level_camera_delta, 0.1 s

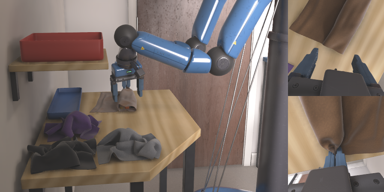R -77 386 1507, 0 100 0, -100 0 -5, 6. L -59 334 1232, 0 95 32, 94 -11 33, 81. Base. Camera 402, 0 27 96, 100 0 0

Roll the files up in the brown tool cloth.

R500500500500500500497 L499502506489510507500 B500500500
